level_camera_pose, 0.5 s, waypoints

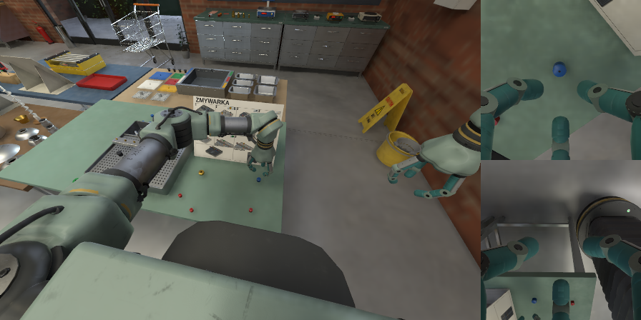R 449 371 225, 0 100 0, -66 0 -75, 48, tips 0 -32 147, 28 16 147, -28 16 147. L 87 566 408, 0 100 -1, 45 0 89, 38, tips 0 26 147, 23 -13 146, -24 -14 146. Base. Camera 660, 0 78 63, 100 0 0
R612593306500600500434500425048t500500500i500500500m500500500 L522641352500600499545500589038t500500500i500500500m500500500 B500500500

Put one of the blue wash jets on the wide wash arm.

Rm499499500 L522650352500600500545500589034i499501500m501501500
